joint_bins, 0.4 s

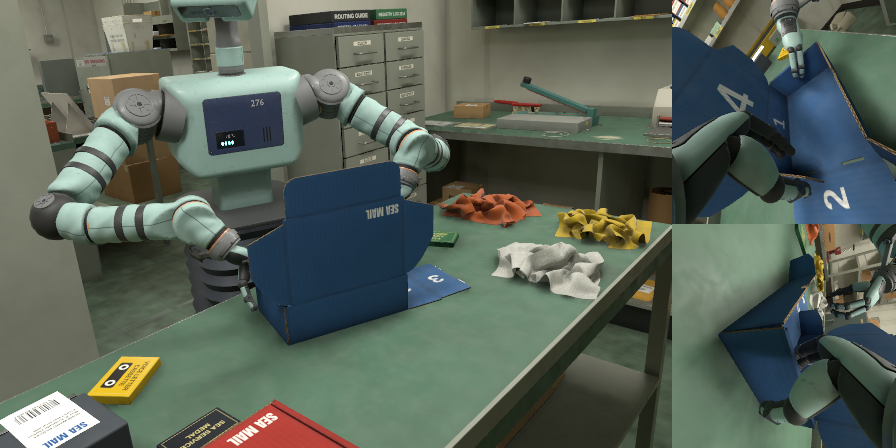R joints 42 50 -50 109 70 -51 -25, 486 -104 49, 51 0 -86, 4 100 2, 40, tips 12 13 104, 18 66 105, 4 65 105. L joints 41 47 -30 106 94 -84 6, 484 151 107, 5 1 -100, -45 89 -1, 35, tips 11 -8 104, 17 -52 105, 3 -59 104. Torso joints 299. Base. Camera 1414 -356 510, -87 37 -32, 42 91 -7

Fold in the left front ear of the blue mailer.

173 135 120 118 217 83 151 255 128 118 128 127 137 129 128 142 128 117 160 130 142 204 104 106 179 127 126 129 128 120 128 127 128 129 128 128 128 128
